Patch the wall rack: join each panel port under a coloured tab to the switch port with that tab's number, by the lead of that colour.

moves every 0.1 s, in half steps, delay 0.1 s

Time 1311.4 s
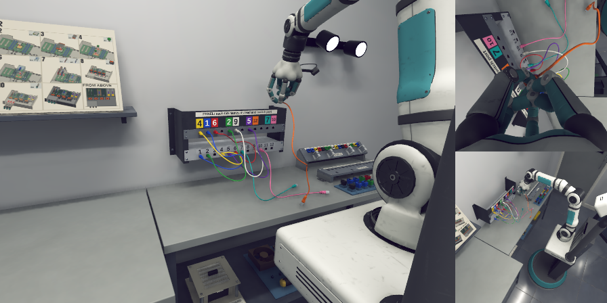C516 R552518482493594533422516439007t500498639i486505615m506511639r493518642l520507590e580450360

R484570533494504502500
R486564529495504503500
R486554526498504504500
R487544523498504504500
R486538522497504507500
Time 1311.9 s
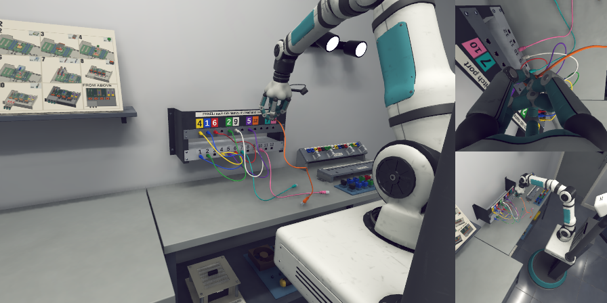C516 R547535491492595529420511441007t500498639i486505615m506511639r493518642l520507590e576455374

R486534522497504507500
R487532523497502507500
R486532522499502506500
R487530521499504506500
R488526518499504506500
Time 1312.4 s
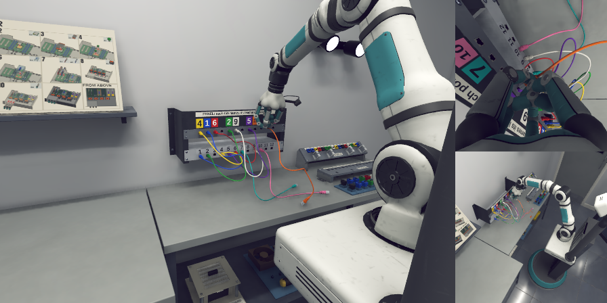C516 R543544497488596527418506443006t500498639i486505615m506511639r493518642l520507590e574459383

R491520516501502504500
R495512513
R497506509
R497504509
R497504509
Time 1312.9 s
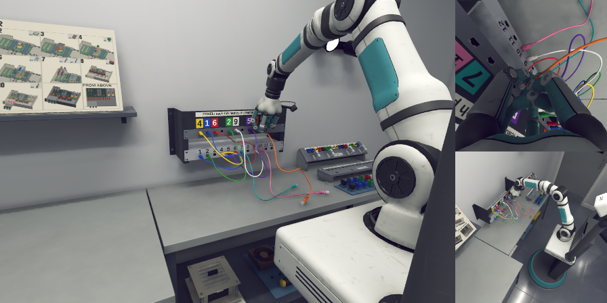C516 R540549501486595527417503444007t500498639i486505615m506511639r493518642l520507590e572463388

hold
hold
hold
hold
R502498499498500501500
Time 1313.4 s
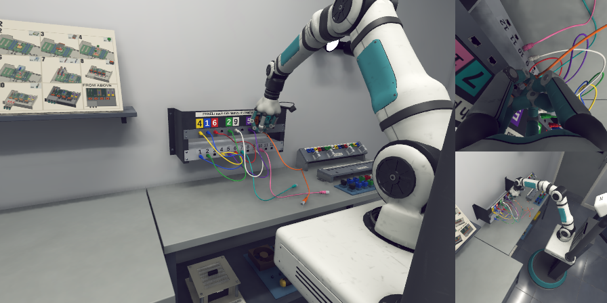C516 R539550502486595527417503444006t500498639i486505615m506511639r493518642l520507590e572463390

hold
hold
hold
hold
hold
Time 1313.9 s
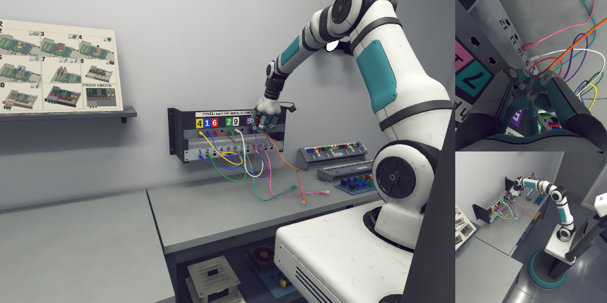C516 R539550502486595526417503444007t500498639i486505615m506511639r493518642l520507590e572464390

hold
hold
hold
hold
hold
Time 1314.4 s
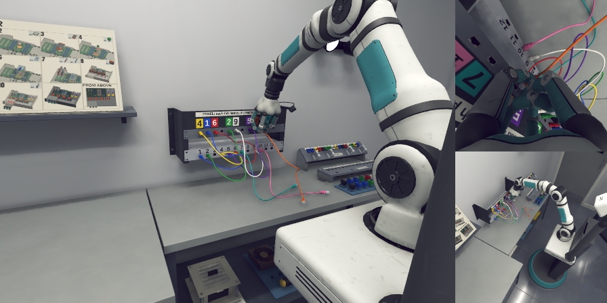C516 R539550502486595526417503444007t500498639i486505615m506511639r493518642l520507590e572464390

hold
hold
hold
hold
hold
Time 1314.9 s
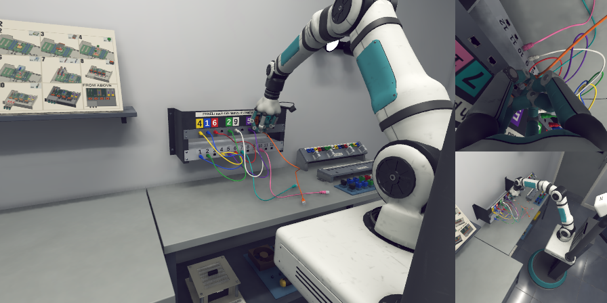C516 R539550502486595526417503444006t500498639i486505615m506511639r493518642l520507590e572464390

hold
hold
hold
hold
hold
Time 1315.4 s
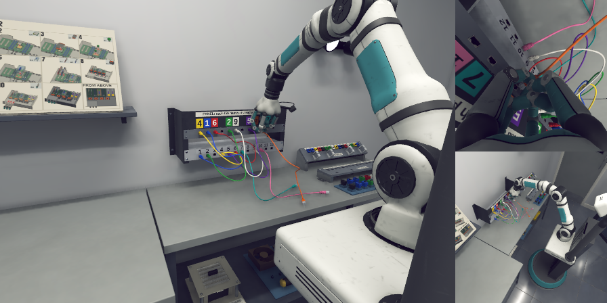C516 R539550502486595526417503444007t500498639i486505615m506511639r493518642l520507590e572464390

B494500500
B480500500
B466500499
B461500499
B467500500
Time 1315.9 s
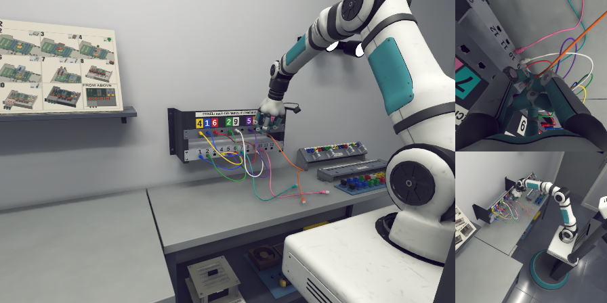C516 R542550496486596526417503444007t500498639i486505615m506511639r493518642l520507590e575463383

B483500500
hold
hold
hold
hold
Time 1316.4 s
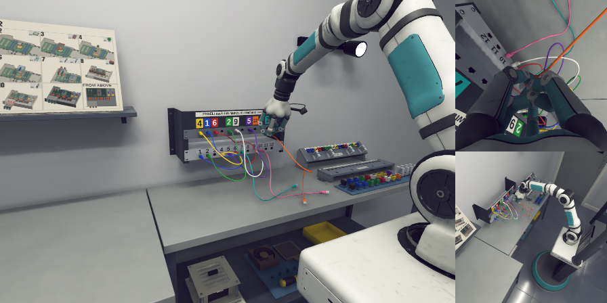C516 R546550489486596526417503445006t500498639i486505615m506511639r493518642l520507590e579464376

hold
hold
R502500499
hold
hold
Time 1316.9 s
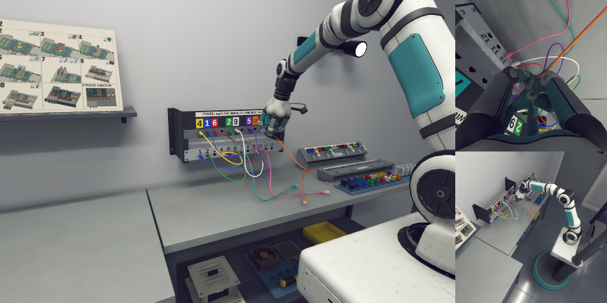C516 R546550488486595526417503445007t500498639i486505615m506511639r493518642l520507590e579464376

R506486494502500499500
R508472490502498496500
R509456484502496496500
R514444481504496495500
R519430475504496492500
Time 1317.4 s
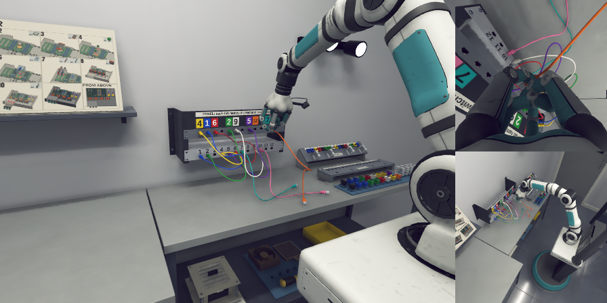C516 R547545486487595527418505443007t500498639i486505615m506511639r493518642l520507590e579462373

R520418469506496491500
R522412465507496493500
R523410463507496493500
R525412459508494494500
R522416454508494497500
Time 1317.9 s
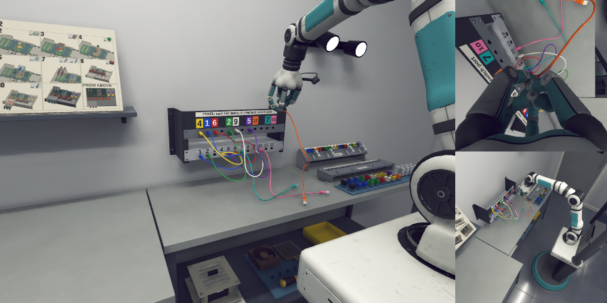C516 R552524479492594533420514441006t500498639i486505615m506511639r493518642l520507590e582455360

R521422449506496498500
R519430446506496498500
R513442445506496498500
R510450443504494499500
R506464441502494499500
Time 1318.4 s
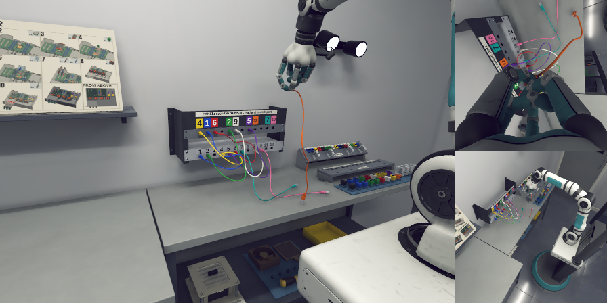C516 R557503464493592539424520438007t500498639i486505615m506511639r493518642l520507590e587450342

R503474440502494499500
R501484441500494500500
R500492442500494500500
R496502445500494500500
R496510447497494499500
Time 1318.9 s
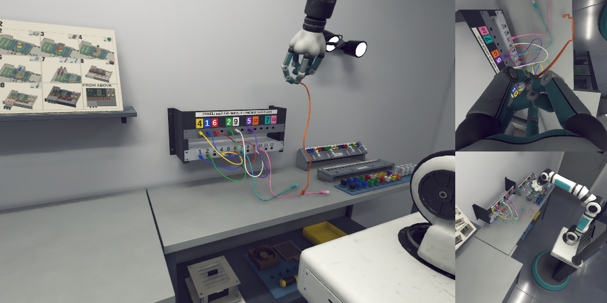C516 R557498449491591540428522434007t500498639i486505615m506511639r493518642l520507590e591448327

R496520455497496499500
R496528462497496499500
R494538470496496501500
R495546479494498499500
R497556488494498499500
